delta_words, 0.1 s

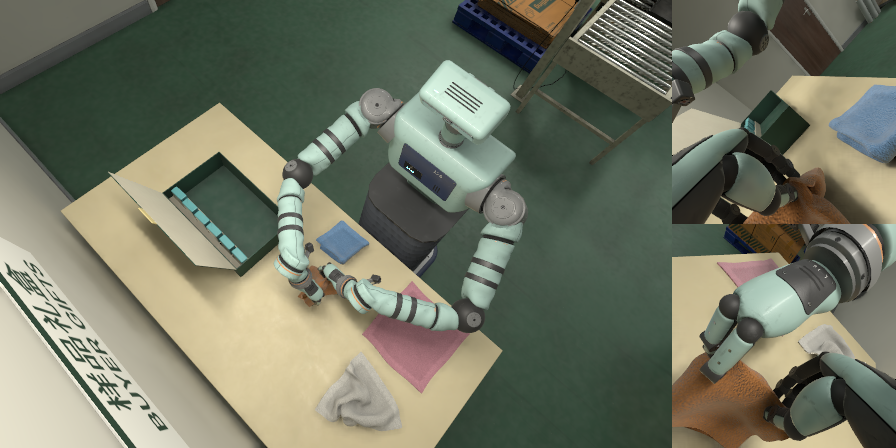R 9 1145 281, -14 98 14, 71 19 -67, 5, tips 16 31 103, 20 50 105, 4 48 104. L 63 1145 336, -14 98 13, 71 19 -68, 1, tips 8 -33 103, 19 -45 105, 3 -48 105. Base. Camera 1257, 7 91 41, 100 -7 0

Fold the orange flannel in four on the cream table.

R right 10 down 4 near 8 tipaway 1 tipleft 2 close 5t500524488i497482492m500493497 L right 10 down 3 near 9 tipaway 1 tipleft 1 close 1t508475488i497516492m501509496 B500500500
